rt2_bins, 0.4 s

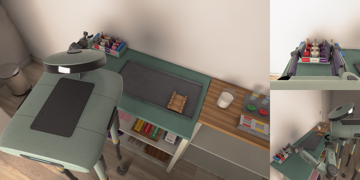R 768 199 196, 94 -20 -26, -20 -98 1, 60. Base. Camera -370 -362 1124, 60 12 -79, 22 -98 2

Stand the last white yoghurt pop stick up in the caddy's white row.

1 128 128 128 128 128 128 127 128 128 128
